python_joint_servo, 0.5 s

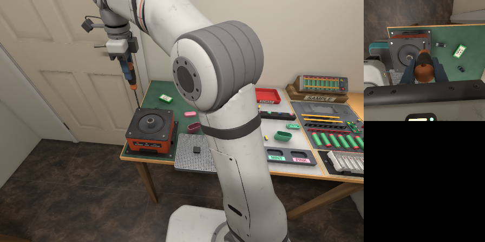R joints -45 26 65 0 89 130, 470 408 274, 0 0 -100, 100 9 0, 31. Torso joints 352. Base. Head 8 48. Camera 1 161 579, 66 9 -74, 14 -99 0
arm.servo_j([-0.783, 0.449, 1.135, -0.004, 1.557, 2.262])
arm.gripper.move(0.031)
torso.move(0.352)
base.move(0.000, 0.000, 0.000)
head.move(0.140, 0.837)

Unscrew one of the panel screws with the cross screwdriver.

arm.servo_j([-0.783, 0.446, 1.161, 0.000, 1.535, 2.785])
arm.gripper.move(0.022)
